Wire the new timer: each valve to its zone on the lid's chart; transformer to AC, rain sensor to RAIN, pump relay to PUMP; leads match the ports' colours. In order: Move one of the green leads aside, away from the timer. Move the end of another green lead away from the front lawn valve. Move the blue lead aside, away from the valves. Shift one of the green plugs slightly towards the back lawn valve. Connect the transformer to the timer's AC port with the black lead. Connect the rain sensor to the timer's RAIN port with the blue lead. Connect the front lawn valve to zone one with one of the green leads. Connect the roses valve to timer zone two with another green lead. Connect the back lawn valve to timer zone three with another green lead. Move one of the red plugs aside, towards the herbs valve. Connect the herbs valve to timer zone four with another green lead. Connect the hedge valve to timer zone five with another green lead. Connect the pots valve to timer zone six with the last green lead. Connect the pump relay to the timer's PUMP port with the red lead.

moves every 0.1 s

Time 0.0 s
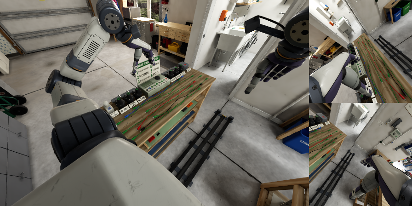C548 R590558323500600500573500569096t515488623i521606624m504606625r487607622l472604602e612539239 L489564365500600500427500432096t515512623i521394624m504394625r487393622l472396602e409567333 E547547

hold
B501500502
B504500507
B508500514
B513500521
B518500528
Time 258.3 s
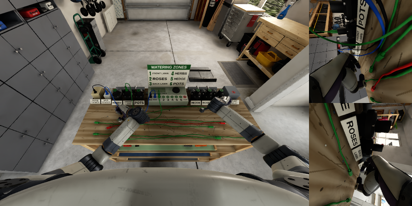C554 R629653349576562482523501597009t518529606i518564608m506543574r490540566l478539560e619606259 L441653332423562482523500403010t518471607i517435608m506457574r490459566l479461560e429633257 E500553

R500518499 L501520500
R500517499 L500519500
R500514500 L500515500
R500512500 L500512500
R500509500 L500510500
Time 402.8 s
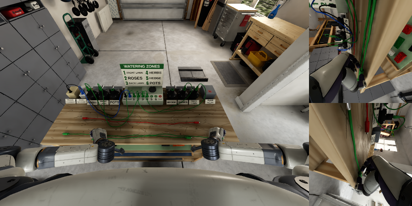C554 R602660299579562494508500600009t518530606i518564608m507543575r490540566l478539560e632587258 L411660298421562496505500400010t517471607i518435607m506457574r490460566l478461559e376596258 E500553

R500507501 L500507500
R500506500i501495500 L500506500t500497500i500505500
Ri501495500 Lt501497500i501506500
Lt501497500
R500505499499500500500t501497500i500499500 Lt501497500
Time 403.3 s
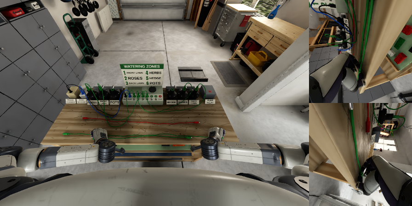C553 R602661300579562494508499600003t517534606i518560608m507543575r490540566l478539560e631588259 L411661299422562497505501400004t517467607i518439609m506457574r490460566l478461559e376596258 E500553

Rt502509494i502489494m500500498r500500499l500500498 Lt501497500i501506500
Rt504520487i505480486m500500497r500500497 Lt501497500
Rt505527481i507474480m500500497l501500497 Lt501501500i501502499
Rt504526482m500500497r500500497 Lt502490494i503513493m500500498r500500498l501500499
Rt505527481i507473480m500500497r500500497l501501497 Lt503479486i505523484m500500497r500500497l501500497
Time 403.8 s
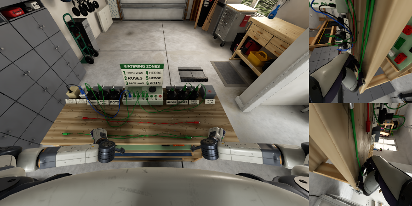C553 R603661300579562494509498600001t517536605i518561607m507543571r490540562l479539557e631588259 L411661299422562497505501400001t518464606i519439608m506457573r490460565l479461559e376596258 E500553

Rm500500497r500500497 Lt505472479i507528477m500500497
Ri507472479m500500497r500500497l500500498 Lt504473480i506528478m500500497r500500497l501500497
Rm500500497r500500497l500500498 Lm500500497r500500497
Lm500500497l500500498
R499501500m500500497r500501498l500501498 L500502499m500500497r500500497l500500498
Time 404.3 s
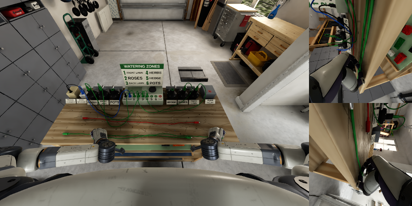C553 R603661300579562494508498600001t517536606i518561608m507544566r490540559l479540553e631588259 L411661298422562497505501400000t517463606i518438608m506457569r490460561l479461555e376596258 E500553

R498492501 L501496499m500500497l500500498
R497479504 L502487500
R495465510500500500500t503523483i506474481m500501498r499501498l500501498 L502477502500500499500m500500497r500499497l500499498e496489503
R491459515501501503500t501520486i505477485m500501497 L502471504500500497500t504478484i506527482e493484503
R487458520504503509500t500516489i504481488r500501497l500501498 L503467507500501495500t503482487i505523485m500500497r500499497l500499498e490481501
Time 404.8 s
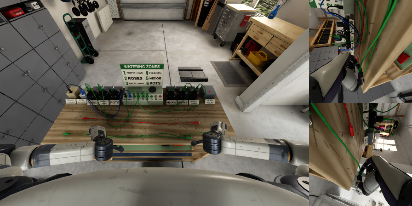C553 R599647304576564494509499600001t519536607i518559608m507545562r490542556l478542551e633584259 L412651299424564497504500400000t518463606i518439609m506457564r490459557l478460552e374593258 E500553

R483460524506504514500t499512492i503485491m500501498r500501498 L503465511500501493500t502486491i504520489m501499497r500499497l500499498e490481500
R480464527506504517500i503486492r500502499 L502464515500501493500t501487492i503516491r500499498e490479501
R477468528506504518500 L502465518500500493500m500498499r500498499l500499499
R474472528507505518500m500500501r500501501l500500501 L502467522500500493500
R470475528507505518500 L502470526500501493500
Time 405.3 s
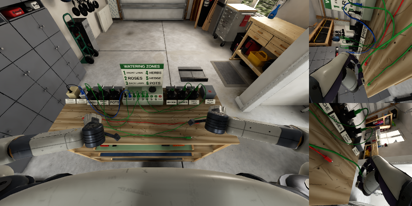C554 R587630318553585497519491598002t518535606i518559608m507545561r490543555l478542550e634578263 L414634308432574497503499400002t517464606i520441609m506455561r490457555l478458550e369583259 E500553

R468478528507505518500e490501521 L501473529500501493500
R466481528507504518500 L502476531501501492500
R464483528507504518500 L502479534501501492500
R463485527507505518500 L502483535501501493500
R462486526507505518500 L503488536500501493500
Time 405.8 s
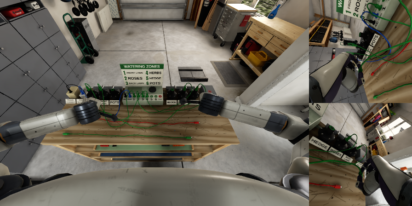C554 R568622332524597505530488594002t518535606i518559608m507545562r490543556l478542551e627581274 L415623325442582499501500400002t517464606i520441609m506455561r490457555l478458550e369577263 E500553

R461488526507504518500 L504494534500501493500
R460490525507504518500e481510521 L504500530501501494500
R460492524507505518500 L505505523501500495500e505502510
R459493523507505518500i503486491m500500501 L506509515
R458495523507504518500 L505510508500500498500
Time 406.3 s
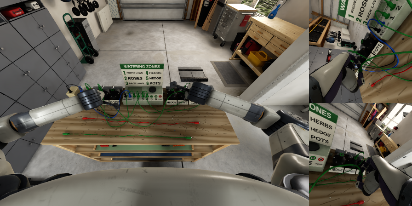C554 R548617344496599515541488590002t518535606i518559608m507545562r490543556l478542551e617587285 L418624337449586499501500400002t517464606i520441609m506455561r490457555l478458550e372578268 E500553

R458496523507504518500t500514492i503485490 L503507503t503486492m500500501r499500501l500500501
R457497522507505518500t501517490i504482488
R457499521507505518500t500514492i503485490m500500499e473517512
R457502520507504518500t501515491i502484489e473517510
R457503521507504518500t503518489i504481487e472518508
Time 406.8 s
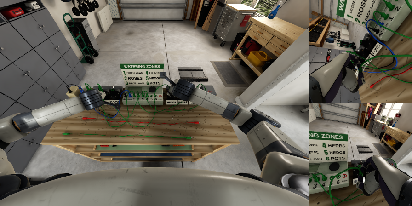C554 R522616357465589529552493585002t516535606i519559608m507545562r490543556l478542551e603596292 L418626337450587499501500400002t518464606i520441609m506454562r490457556l478458551e372579269 E500553

R456506521507504517500t503521487i504478484e469520506
R455509521506504516500t504523484i504476481m500500501e466519506
R456514521505503512500t505526481i506474478e464517506
R460522521t505527480i506473477e464514506
R467529520501501502500e467510505
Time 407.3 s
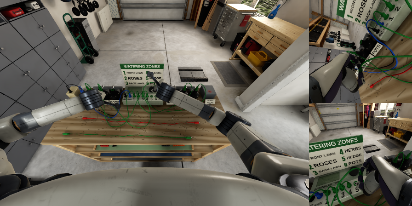C554 R500623369450578538557497582002t516536606i519560608m507545563r490543556l478542551e585605295 L418626337450587499501500400002t518464606i520441609m506454562r490457556l478458551e372579269 E500553

R478534516e477509501
R489534511e487509497
R497530507e494508495
R500521504t505526481i506473477
R501510502t505523484i506475480
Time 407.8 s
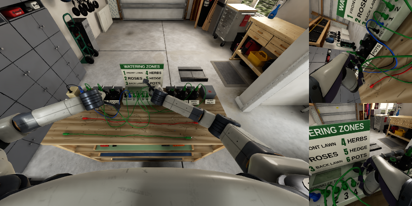C554 R495637373450578538558497582002t516536606i519560608m507545563r490543556l478542551e578609294 L418626337450587499501500400002t518464606i520441609m506454562r490457556l478458551e372579269 E500553

Rt504519487i504478483m500500499r499500499l500500499 Lt504486492i501515490
Rt503516490i503482487m500501498r499501498
Rt502512493i503486490r500501499
hold
Rm500499501r500500501l501500501
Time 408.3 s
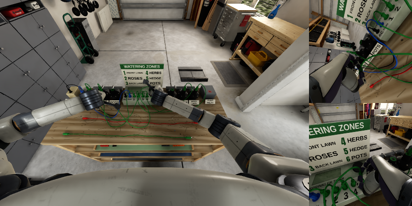C554 R495637373450578538558497582003t517535606i518559608m507546561r490544555l477542550e578610294 L418626337450587499501500400002t521465606i519441608m506454562r490457556l478458551e372579269 E500553

R500501500
hold
hold
R500500499
hold
hold
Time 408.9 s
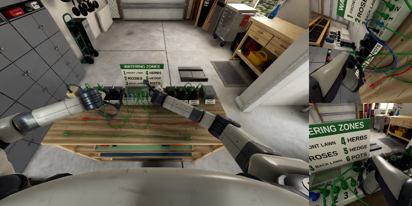C554 R495638373450578538558497582002t517534606i518559608m507545562r490544555l478542551e578610294 L418626337450587499501500400002t521465606i519441608m506454562r490457556l478458551e372579269 E500553

R500506499
R499512499499499500500 Lt500485491i503514492
R499512499
R500507501
R500505501
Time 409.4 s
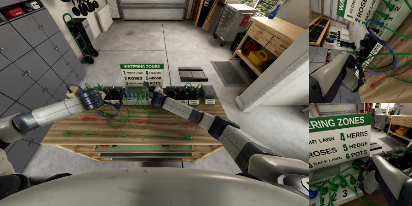C554 R495642373449578537557498582002t517534606i518559608m507545562r490544555l478542551e577611293 L418626337450587499501500400002t520465606i518441608m506454562r490457556l478458551e372579269 E500553

R500504501
R500504501
R501504501
R501505501
R500505500t502516491i504484489r500499500
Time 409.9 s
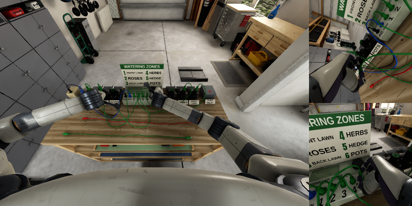C553 R495643374449578537557498582003t518534606i518559607m507545562r490544555l478542551e577611293 L418626338450587499501500400002t520465606i518441608m506454562r490457556l478458551e372579269 E500553

R500505500t502519489i504481487 Lt499485491
Rt502522487i505479485
Rt502524484i505477482
Rt502527482i506475480
Rt502528480i506474478
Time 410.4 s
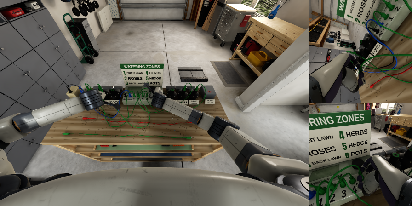C553 R495643374449578537557498582002t519534606i519559607m507545562r490543556l478542551e577612293 L418626338450587499501500400002t519465606i518441608m506454562r490457556l478458551e372579269 E500553

R500506500t503528480
R500508500
R500510499
R500511499
hold
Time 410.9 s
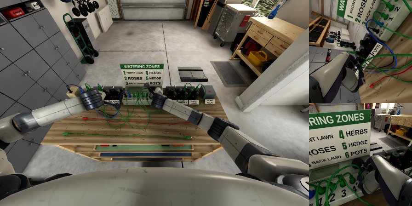C553 R495644374449577538557497582002t519535606i519559607m507545562r490543556l478542551e577612292 L418626338450587499501500400002t519465606i518441608m506454562r490457556l478458551e372579269 E500553

R500510500t501522486i504479485
R500508500t500508496i501492496
R499506500t500499500i500501501
R499505499t500497500i500503501
R499503500499500499500i500503500e500497503
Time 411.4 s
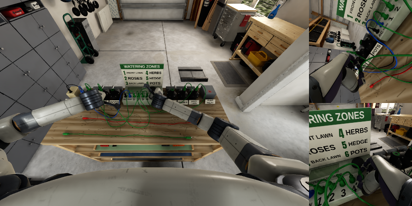C554 R495645373449578537557498582004t520533606i519560607m507545562r490543556l478542551e577612292 L418626337450587499501500400002t519465606i518441608m506454562r490457556l478458551e372579269 E500553

R500498500495500494500
R500495501491501488500
R499493501488500484500t499499500m500499505r500499502l500499501
R499493501488500483500t498499500i499501501m500499506r500498506l501497503
R499492501488500484500m500500507r500499505l501498506
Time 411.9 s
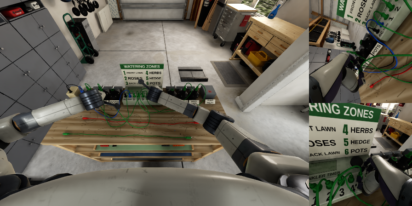C554 R496643373466591524557499582007t519531606i518562607m507544566r490542558l478541552e570606299 L418626337450587499501500400002t519465606i518441608m506454562r490457556l478458551e372579269 E500553

R499492500488500484500m500500506r500499503l501499504
R499491501488500484500m500500505r500498504l500500502
R499492501489500485500m500499504l500500502
R499494501492500490500m499500502r500499503
Rr500500502
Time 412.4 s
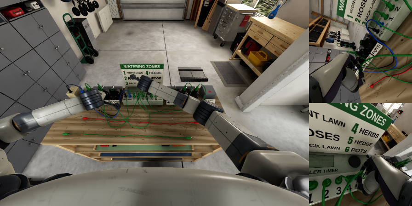C554 R496640372490599506557500582007t518531606i518563608m506544573r490539564l478540557e559598306 L418626337450587499501500400002t519465606i518441608m506454562r490457556l478458551e372579269 E500553

Rm500500501l500500502
Rr500501501
Rr500501501 Lt499485491
R500500500501501499500
Rt500505500i501495500l501499501
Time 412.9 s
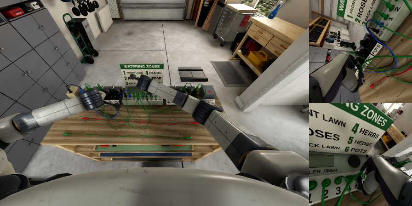C554 R496640373491599506557501582007t518531606i518563608m507543574r490540566l478540559e558598306 L418626337450587499501500400002t518465606i518441609m506454562r490457556l478458551e372579269 E500553

hold
R500500500i501495500
Ri500497500
hold
Rt500501500
Rt500500499i500498499l500500499
Rt500505497i501493497m500500498r500500498l500501498
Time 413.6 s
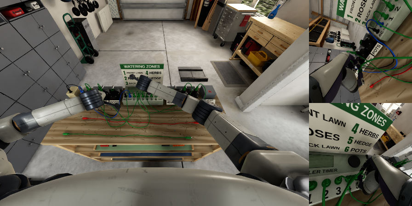C554 R496640372492599506558499582000t518536606i519557608m507543574r490540566l479539560e558598306 L418626337450587499501500400002t516464606i518440609m506454562r490457556l478458551e372579269 E500553

Rt500501499i501498499m499500500r500500499l500500499
R500501500t500505498i501495498m500500498r500500498l500500498
R501502500t500507497i501493497m500500497r500500497l501500497
R500505499t501506497i501494497
R500508499t501505498i501495498m500500497r500500497l501501498e502501499
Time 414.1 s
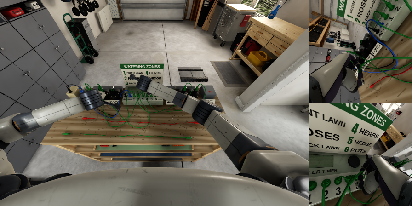C554 R497640373492599507558499582000t518537605i519554607m506544571r490540563l479539557e558598306 L418626337450587499501500400002t516464606i518440609m506454562r490457556l478458551e372579269 E500553

R500513499t500503499i500496499m500500497r500500497l500500498e501502499 Lt503486492
R501515500i500497499m500500497l500500498
R501518500t500502500m500500497r500501498l500501498
R501521500t500504499m500500497r500501498
R501521500t501506499i501494499m500501498l500501499
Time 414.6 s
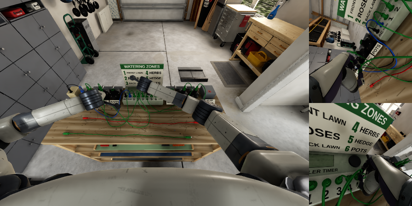C553 R496642374491599508557498582000t518537603i519555605m506544566r490541559l479541553e558598307 L418626338450587500501500400002t516464606i518440609m506454562r490457556l478458551e372579270 E500553

Rt501510498i502491498m500501498r499501498l500501499
Rt502514495i503486495
Rt502516494i502485493m500500498l500501499
Rm500500499r500501499l500500499
hold
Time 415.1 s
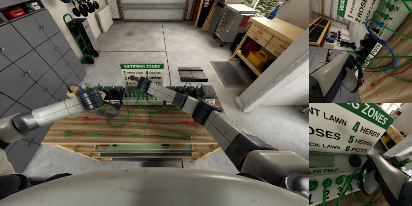C553 R496642374491599508557498582000t517537603i519555605m507544563r490542557l478542552e558598307 L418626338450587500501500400002t516464606i518440609m506454562r490457556l478458551e372579270 E500553

Rm500501499r500501499l500500499
R502515499r500501499
R502511499
R502508500
R502505500t502510496i502491496
R502504500t500502499i500498499
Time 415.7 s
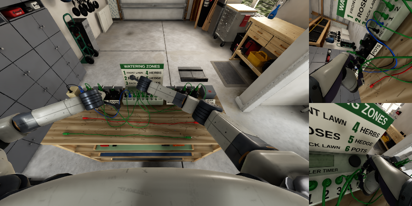C553 R496641373491599507558499582000t517537604i519555606m507545563r490543556l478542551e558598307 L418626338450587499501500400002t516464606i518440609m506454562r490457556l478458551e372579269 E500553

R501503500t500498499i500502499
Rt499496501i498504499
R500502500t500494501i499506500
R499500500
R499499500t500495501i499502500
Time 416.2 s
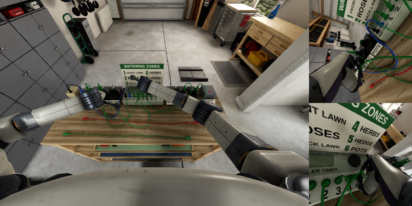C554 R497641372492599506558500582006t517532605i519560605m507545563r490543556l478542551e558598306 L418626337450587499501500400002t516464606i518440609m506454562r490457556l478458551e372579269 E500553

R499497500t500498500i499502501m500499504r500499502l500499501
R500497500t500499501i499503502m500498507r500500504l501498505
R500498500m500498507r500499504l501499504
Ri500502501m500499507r500497504l501498504
Rr500498504l501498503
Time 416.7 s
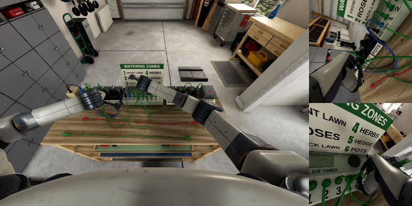C554 R496640372492599506558499582008t517530606i518563607m507543570r490542560l478540555e558597306 L418626337450587499501500400002t516464606i518440609m506454562r490457556l478458551e372579269 E500553

Ri500501500m500501503r500499505
Rm500501502l500500502
R498500501 Lt504486492i503515490
R498500502500499501500t500504501i500495501r500500501l500501502
hold
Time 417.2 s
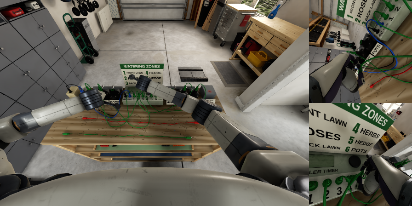C554 R496640373491599506557500582008t517531606i518564608m507544574r490540566l479539559e557597306 L418626337450587499501500400002t518465606i519441609m506454562r490457556l478458551e372579269 E500553

Ri500495500
Rt500502500i500496500
Rt500502500
Rt500498499i500498499
Rt501500498i501497497m500500499r500500499l500500499
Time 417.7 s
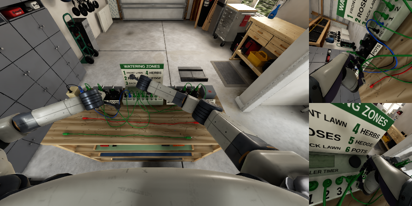C554 R496640373491599506557500582001t517534606i518557608m507544574r490540566l479539560e558597306 L418626337450587499501500400002t519465606i519441609m506454562r490457556l478458551e372579269 E500553

Rt501503498i501495497m500500498r500500498l500500498
Rm500500497r500500497
Rt500500501i500501501m500500501r500500501l500500501
Rt500508497i501494497m499500500r500501500l501500500
Rt502515493i503487493m500500497r500501498l501501498
R500501499t502514492m500500497r500500497
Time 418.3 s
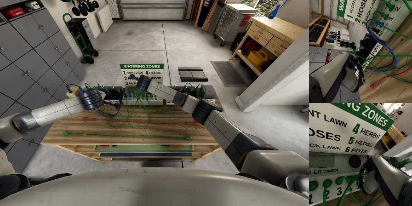C554 R496640373491599506557500582000t518537606i519555607m506544571r490541563l479540557e558597306 L418626337450587499501500400002t519465606i519441609m506454562r490457556l478458551e372579269 E500553

R501501498t501513493i502488493m500500497r500500497l501500497
R502503498t501511495i502490495m500500497r500500497l500500498
R502506499t500508496i501493496m500500497l500500498
R501510499t500505498i499495498m500500497r500500497l500500498
R501514500t500504499i499496499m500500497l500501498
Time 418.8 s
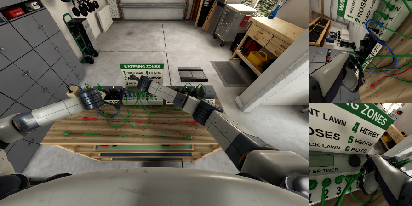C553 R496641373491599507557500582000t518537605i519555607m506544567r490541560l479540554e558598306 L418626338450587499501500400002t519465606i519441609m506454562r490457556l478458551e372579269 E500553

R501517500m500500497r500501498l500501498
R501520500t500505498i501494498m500501498
R501521500t500506498i501493497m500501498r500501498l500501498
Rt501507498i502492497
Rt501511497i502489496r499501499
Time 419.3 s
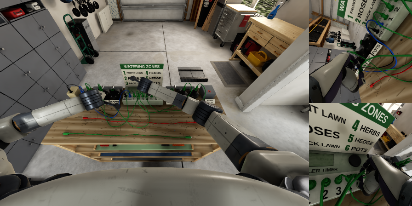C553 R497643374491599508557499582000t518536604i520555606m506545563r490542556l478542551e558599307 L418626338450587500501500400002t519465606i519441609m506454562r490457556l478458551e372579270 E500553

R499516500t501513495i502487494
Rt501514495i501486494r499501499
R499514500
R499510500498500499500
R498505500r500501500e499497502
R498500500t501512495i501487494
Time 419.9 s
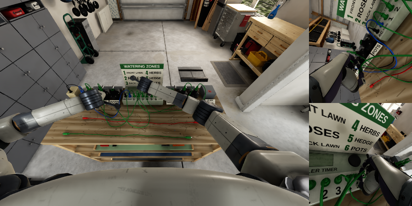C553 R497642373491599507557499582000t518537605i520555607m506545563r490543556l478542551e558598306 L418626338450587499501500400002t519465606i519441609m506454562r490457556l478458551e372579269 E500553

R498497500t501511495i501489494
R498496500t500509496i500491495
R499497500t501506497i501493496
R499500500t501505498i501494497
R500503500t501504498i501495497
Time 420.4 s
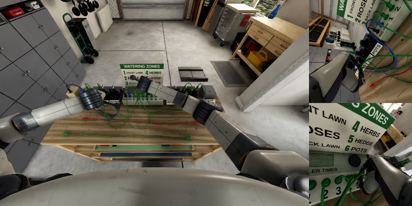C554 R497641373491599506557500582000t518537606i519555608m506545563r490543556l478542551e558598306 L418626337450587499501500400002t519465606i519441609m506454562r490457556l478458551e372579269 E500553

R499505500t501503499i501496498m500500501r500499501l501500501
R499506500t500502499m500499503r500499502l501499502
Ri500497499m500499504r500499503l501499503
Rt500501500m500499504r500499503l500499503
Rm500500504r500499503l500499503
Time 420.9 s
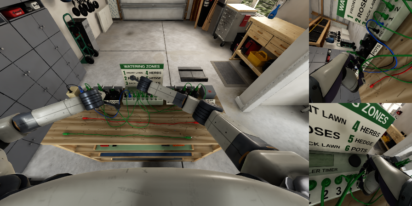C553 R496642373491599507557499582000t517537606i519555608m507544567r490542559l479541554e558598306 L418626338450587499501500400002t519465606i519441609m506454562r490457556l478458551e372579269 E500553

R500505499i500498499r500499503l500499503
Rm500500503
Rr500500502
Rt500502500i500497499
R500503500t501503500i501495499m500500499r500500499 Lt500486492
R500501500t501503499m500500498r500500498l501501498
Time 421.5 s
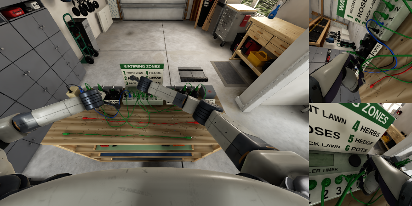C553 R497642373491599507557500582000t517537606i519555608m507543570r490541563l478540557e558598306 L418626337450587499501500400002t519465606i519441609m506454562r490457556l478458551e372579269 E500553

R500499500m500500497r500500497
R500498500t500503499i500496498
R499497500t500500499i500501499m500500501r500500501l500499501
R501496498t500495500i499507499m500501504l500500502
R506495495t500493500i499510499r500500502l500500502
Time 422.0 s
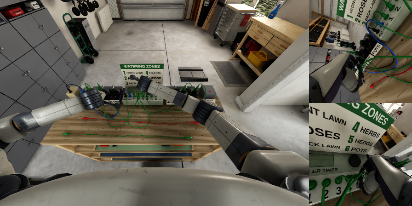C554 R497641372491599506557500582000t518536606i519557608m507544569r490541561l479540556e559598306 L418626337450587499501500400002t518465606i519441609m506454562r490457556l478458551e372579269 E500553

R512493492m500501503r500500502l500500502
R516488490m500500502r500500502
R515482491r500500502l500500502
R512477492m500499502r500500502
R511476489l500500501e515493502
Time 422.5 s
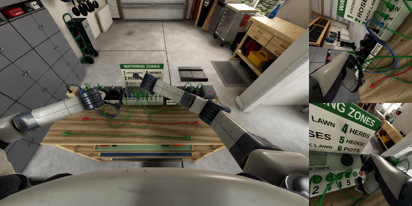C554 R502635368491599506557500582010t517530606i518565607m507544573r490541564l478540558e566597306 L418626337450587499501500400002t518465606i519441609m506454562r490457556l478458551e372579269 E500553

R516480479r500499501e522496499
R525484471500499500500r500499501l501499501 L501499500500500498500
R535487466499498500500 L505494500500500491500
R542488467499497500500 L508490500500500485500
R546490469499496500500 L509489500500500482500
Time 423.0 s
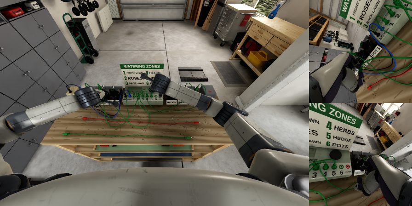C554 R517625354491599506555500583009t517530606i518565607m507543574r490540566l479539560e583598302 L420624337460592499501500400002t518465606i519441609m506454562r490457556l478458551e370577266 E500553

R548491473500496500500e552496477 L508490500500500481500
R550493476500496500500e553491474 L509491500501500481500
R552494478499496499500 L510491500501500481500
R552495480499496499500 L510492500500500481500
R553495481499496500500 L510492500500500481500
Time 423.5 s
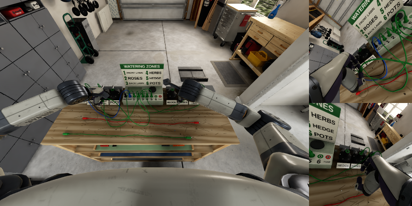C554 R542621342491599506549500587009t517530606i518565607m507543574r490540566l479539560e610594287 L426620337492600500501500400002t518465606i519441609m506454562r490457556l478458551e366572259 E500553

R553496483500496500500 L510493500500500481500
R553497484500496500500e548471453 L511494500500500481500
R554497485500496500500e544464450 L511495500500500481500
R555497486500497500500e541458447 L512496500500500481500
R555498487500497500500 L512497500500500481500
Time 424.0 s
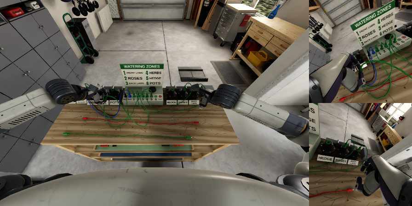C554 R567619334490599505543500590009t517530606i518565607m507543574r490540566l479539560e634578262 L433617337522598500500500400002t518465606i519441609m506454562r490457556l478458551e363568252 E500553

R553498488500496500500 L512499500500500481500
R549498489500496500500 L513500500501500481500
R543499491 L513501500500500481500
R535499493500499500500 L513503500500500482500
R525500496500499500500 L511503501500500485500
